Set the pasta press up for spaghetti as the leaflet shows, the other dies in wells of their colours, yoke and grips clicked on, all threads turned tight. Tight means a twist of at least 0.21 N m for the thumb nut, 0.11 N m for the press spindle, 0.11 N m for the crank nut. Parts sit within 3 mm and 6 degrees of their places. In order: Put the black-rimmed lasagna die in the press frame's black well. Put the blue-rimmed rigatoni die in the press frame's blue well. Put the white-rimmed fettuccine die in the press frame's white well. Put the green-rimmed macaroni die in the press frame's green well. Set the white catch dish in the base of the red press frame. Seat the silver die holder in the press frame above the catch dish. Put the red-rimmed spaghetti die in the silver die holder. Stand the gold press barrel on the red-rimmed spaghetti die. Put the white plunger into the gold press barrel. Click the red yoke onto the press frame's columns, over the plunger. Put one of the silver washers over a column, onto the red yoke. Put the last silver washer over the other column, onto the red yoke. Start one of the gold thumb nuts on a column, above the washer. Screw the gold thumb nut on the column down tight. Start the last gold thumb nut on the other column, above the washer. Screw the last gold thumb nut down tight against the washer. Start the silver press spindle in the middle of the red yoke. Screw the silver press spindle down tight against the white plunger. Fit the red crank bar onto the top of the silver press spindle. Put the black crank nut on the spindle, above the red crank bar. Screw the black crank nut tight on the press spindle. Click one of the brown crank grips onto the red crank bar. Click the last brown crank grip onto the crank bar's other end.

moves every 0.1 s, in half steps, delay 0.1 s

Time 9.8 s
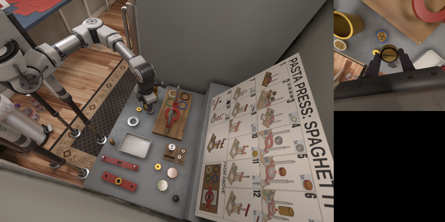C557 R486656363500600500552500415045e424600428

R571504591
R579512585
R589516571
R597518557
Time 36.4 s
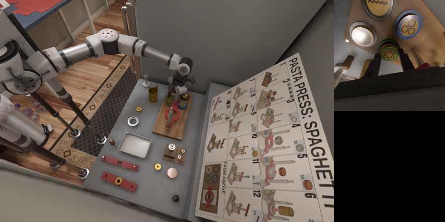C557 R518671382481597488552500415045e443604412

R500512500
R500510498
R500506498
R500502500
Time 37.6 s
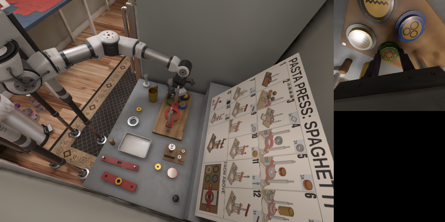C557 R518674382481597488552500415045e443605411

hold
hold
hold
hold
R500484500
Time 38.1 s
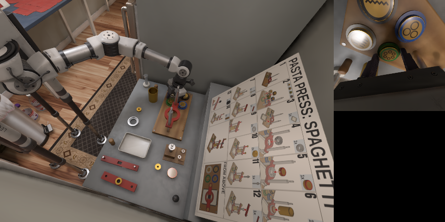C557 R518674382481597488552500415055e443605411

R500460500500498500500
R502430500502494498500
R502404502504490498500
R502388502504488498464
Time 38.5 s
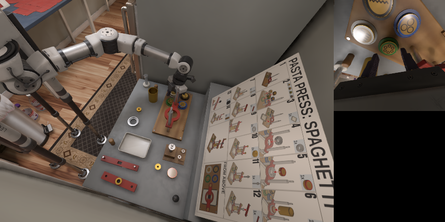C557 R518666382482598488554500416055e442601412

R502382500504484498500
R496384496504482496500
R486392486504484496500
R470418470502484498500
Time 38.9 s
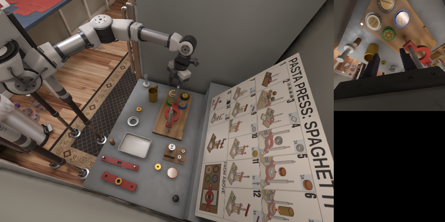C557 R518641382485598490563501422044e440588413

R452456452502484498500
R439494439504482496500
R429526429504480496500e464486528
R423546423504480496500
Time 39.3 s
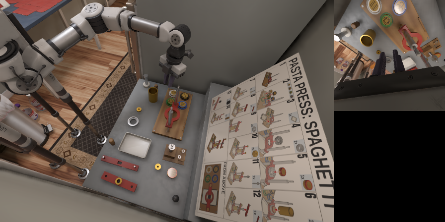C557 R508630372489599491572502431019e434580417

R421554423504480496500
R421554423504478496500
R423554425504478496500
R423556425504480498500
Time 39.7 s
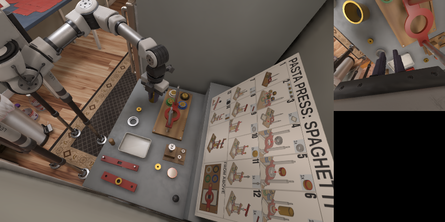C557 R491640356494600494583502444019e428579421

R423554425504480498500
R421554423504482496500
R421552425504482496500
R425554427502484498500
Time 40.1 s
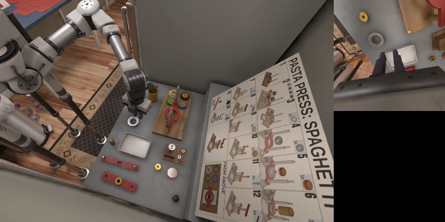C557 R474653340497600498590501457019e431578419

R429556429502486498500
R439552441502488498500
R456546462502492498500
R476532478500496500500
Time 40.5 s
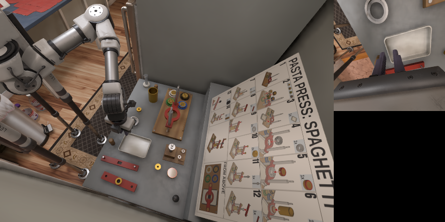C557 R458665326500600500594500467019e440580410

R490514492
hold
hold
hold
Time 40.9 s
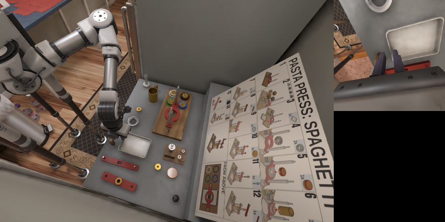C557 R455669323500600500595500469019e443582408

R502520498500498500500
R502538496500496500500
R500542496
R498536498
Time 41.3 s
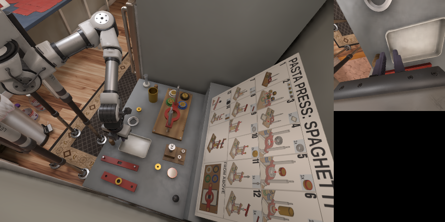C557 R456673323500600500595500470019e444584407

R500528500
R500522500
R500512500
hold
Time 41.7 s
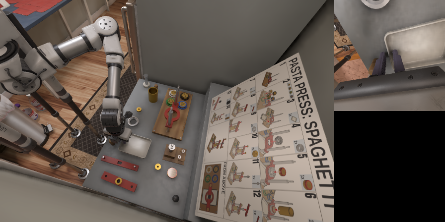C557 R456680322499600500595500470019e446588406

hold
R500500502500500500481
hold
R500500500
hold
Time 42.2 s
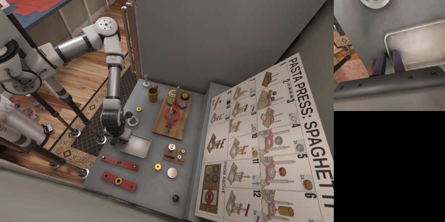C557 R456680322500600500595500470019e446589406

hold
hold
hold
hold
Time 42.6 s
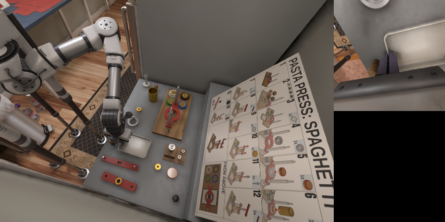C557 R456680322500600500596500470002e446589406

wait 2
R500480500
R502462502
R508460518
R516468538
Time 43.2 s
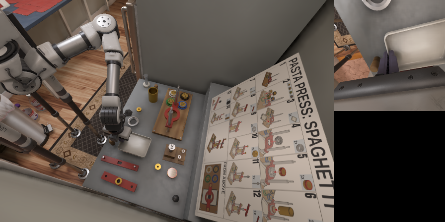C557 R456675323500600500595500470002e445586406

R529476564500498498500
R539480586
R543486600
R543490604500498500500
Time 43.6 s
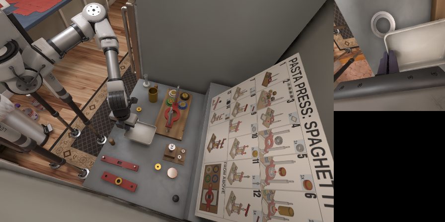C557 R463670338500600500596500471002e435581416

R543496600
R539502592
R529510572
R520516548
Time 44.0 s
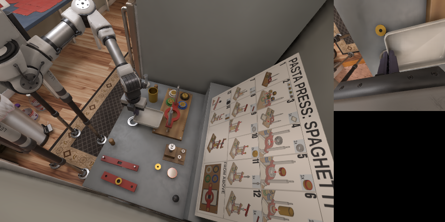C557 R472670359500600500596500472002e421580426

R512512522
R504504506
hold
hold
R512500496
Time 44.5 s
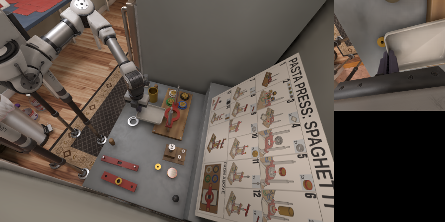C557 R474672364500600500596500472002e419581428

R526502490
R536504488
R542504488
R544502486
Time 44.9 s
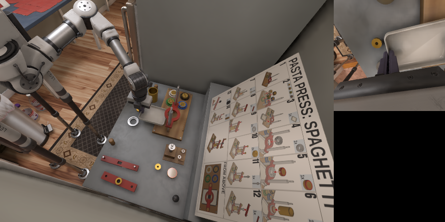C557 R478672362500600500596500472002e423583426

R546502486
R546502486
R546502488
R546502488
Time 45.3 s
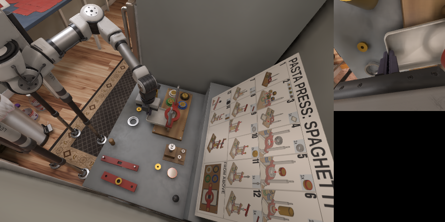C557 R488673359500600500596500472002e430585421

R544502488
R540502488
R534500490
R526500492
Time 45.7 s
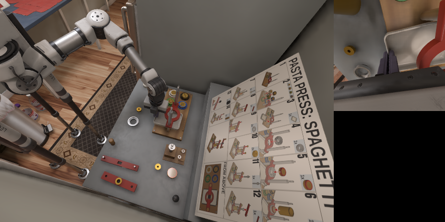C557 R498673357500600499596500472002e436588417

R518500496
R508506498
R504510500
R504510500
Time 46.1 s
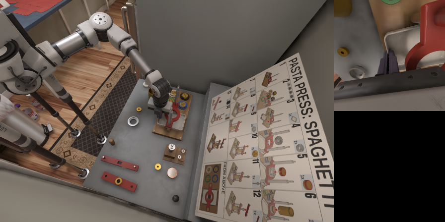C557 R502674355500600499596500472002e439589414

R502504498
hold
hold
R500500500
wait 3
R500500500500500500510
hold
hold
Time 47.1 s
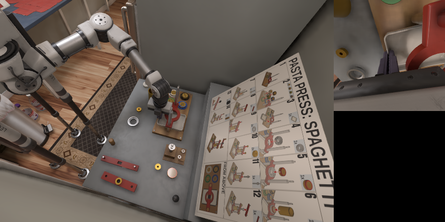C557 R502675355500600499596500472002e439589415

hold
hold
hold
R502494500
R502476498502500500500
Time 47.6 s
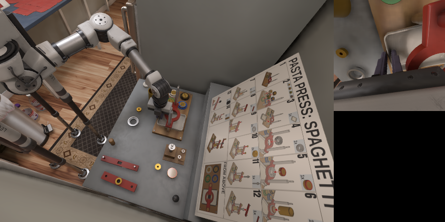C557 R502675355500600499596500472012e439589415

R492464498
R470470496500502500500
R444482493500504500500
R414490487500508500500
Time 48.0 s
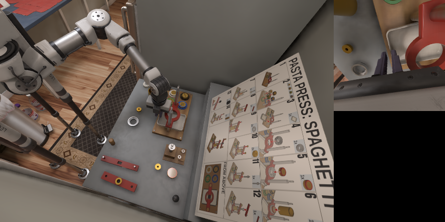C557 R499669355500600500596500472012e437585415

R394498485500510500500
R388504487500510502500
R398506487498510502540
R420504491498508502540
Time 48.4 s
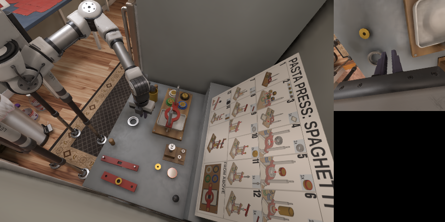C557 R478668352501600500594500465012e428580422

R446502493500504502540
R476502496500502500540
R494502498500500500538
hold
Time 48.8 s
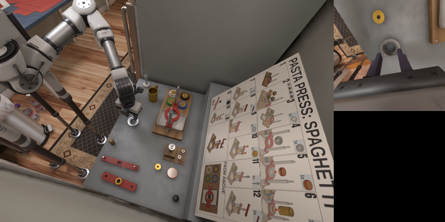C557 R465669351501600500592499461045e424579424

hold
hold
hold
R502520500
R504538498
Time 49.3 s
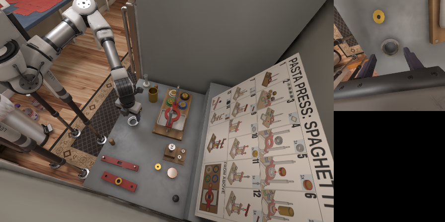C557 R465669351500600500592500462069e424579424

R504540496
R502534498
R500528500
R500520500500500500500
